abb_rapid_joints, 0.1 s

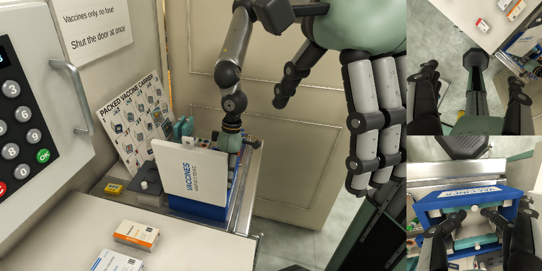R joints 79 75 -117 128 -49 -23 77, 337 -306 120, 10 13 -99, 56 81 16, 25, tips 0 -24 144, 23 88 141, 0 19 146, -23 84 143. L joints 133 23 -96 114 -84 40 -88, 407 61 526, 0 0 -100, 0 -100 0, 126, tips 0 76 145, 23 -74 147, 0 -74 147, -23 -74 147. Torso joints 934. Base. Camera 595 230 665, -26 -78 -57, -95 31 1
T_ROB_R: MoveAbsJ [78.6,75.4,-117.1,127.8,-49.5,-23.3,76.8], vmax, fine, tool0;
T_ROB_R: g_MoveTo 25.1;
T_ROB_R: Set_thumb [0.0,-23.7,143.9];
T_ROB_R: Set_index [23.0,87.6,141.0];
T_ROB_R: Set_middle [0.0,19.1,146.4];
T_ROB_R: Set_ring [-23.0,84.2,142.5];
T_ROB_L: MoveAbsJ [132.8,23.1,-95.6,114.4,-83.9,40.4,-88.4], vmax, fine, tool0;
T_ROB_L: g_MoveTo 126.1;
T_ROB_L: Set_thumb [0.0,75.7,144.9];
T_ROB_L: Set_index [23.0,-74.1,146.5];
T_ROB_L: Set_middle [0.0,-74.1,146.5];
T_ROB_L: Set_ring [-23.0,-74.1,146.5];
Set_torso [934.3];
Set_base [0.0,0.0,0.0];

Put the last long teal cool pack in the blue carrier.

T_ROB_R: MoveAbsJ [80.1,82.0,-115.5,125.4,-51.5,-18.3,69.8], vmax, fine, tool0;
T_ROB_R: g_MoveTo 27.6;
T_ROB_R: Set_thumb [0.0,-23.7,144.9];
T_ROB_R: Set_index [23.0,94.6,136.0];
T_ROB_R: Set_middle [0.0,20.8,146.4];
T_ROB_R: Set_ring [-23.0,96.2,134.5];
T_ROB_L: MoveAbsJ [132.8,23.0,-95.5,114.3,-83.9,40.4,-88.4], vmax, fine, tool0;
Set_base [0.0,0.1,0.0];
